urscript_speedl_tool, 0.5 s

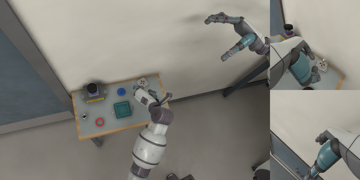R 335 674 443, -94 5 -33, -33 -23 91, 119, tips 21 -14 152, 30 130 154, 6 130 155. L 134 1198 436, 21 77 60, 94 0 -33, 13, tips 24 -35 133, 26 -82 135, 8 -54 93. Camera 1284, 6 94 34, 100 -6 0

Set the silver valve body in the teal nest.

speedl(in_tool([0.000, 0.000, 0.000, 0.00, 0.00, 0.00]), a=5) # right
rq_move(0) # right
set_thumb([0.000, 0.000, 0.000]) # right
set_index([0.000, 0.000, 0.000]) # right
set_middle([0.000, 0.000, 0.000]) # right
speedl(in_tool([-0.001, -0.013, 0.000, 0.08, 0.00, -0.10]), a=5) # left
rq_move(228) # left
set_thumb([0.000, 0.000, 0.000]) # left
set_index([0.000, 0.000, 0.000]) # left
set_middle([0.000, 0.000, 0.000]) # left
